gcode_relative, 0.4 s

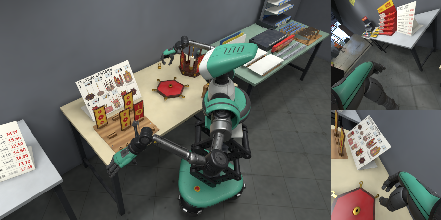R 408 -438 235, 5 -1 -100, 99 -9 5, 20, tips 15 29 124, 23 64 125, 6 64 125, -10 40 66, -22 39 60. L 494 553 331, 1 0 -100, -89 -45 -1, 96, tips 15 12 123, 21 -106 124, 4 -106 125, -13 -107 122, -28 -104 102. Base. Camera 253 1182 1323, 7 -72 -69, -99 -12 3

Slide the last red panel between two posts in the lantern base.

T1 G91 G1 X34.2 Y88.8 Z0.5 A-0.1 B0.3 C-8.2 S20.0
